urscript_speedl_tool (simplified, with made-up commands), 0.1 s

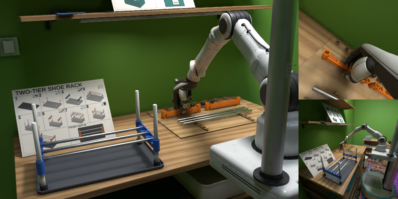R 157 564 1636, 0 100 0, -39 0 92, 22, tips 21 44 177, 34 88 178, 9 87 179, -14 57 94, -30 56 84. Base. Camera 602, -1 29 96, 100 4 0

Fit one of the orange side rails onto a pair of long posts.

speedl(in_tool([0.004, 0.002, -0.023, 0.00, 0.00, 0.00]), a=5)
rq_move(216)
set_thumb([0.000, 0.000, 0.000])
set_index([0.000, 0.000, 0.000])
set_middle([0.000, 0.000, 0.000])
set_ring([0.000, 0.000, 0.000])
set_little([0.000, 0.000, 0.000])
set_base([0.000, 0.000, 0.00])
